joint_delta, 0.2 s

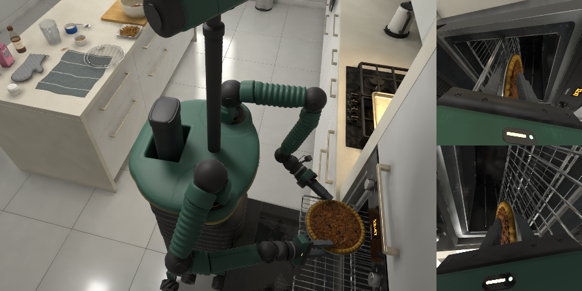R joints 116 133 49 121 24 -13 -102, 516 -205 1085, 89 35 -28, -11 -44 -89, 35. L joints 1 79 9 120 153 85 -124, 521 19 1085, 81 -51 -29, 7 -40 91, 35. Torso joints 936. Base. Camera 188 -747 2273, -12 62 -77, 98 19 1

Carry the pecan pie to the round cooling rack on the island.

R500499500499500501500500 L501488469466443464524500
